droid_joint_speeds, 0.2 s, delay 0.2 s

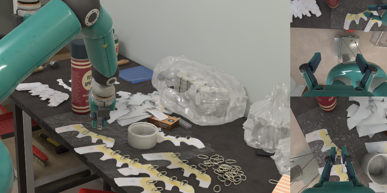R joints -13 54 100 17 13 -70, 543 28 53, 21 44 -87, 91 -42 0, 17. L joints -14 13 117 -23 57 28, 402 175 240, 0 0 -100, 0 -100 0, 96. Torso joints 523. Camera -165 -1064 718, 57 71 -41, 79 -61 5

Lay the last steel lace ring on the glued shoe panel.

[0.00, 0.08, -0.01, 0.15, -0.07, -0.15, 0.82, 0.00, 0.01, -0.01, 0.00, 0.00, 0.00, 0.00, 0.000]
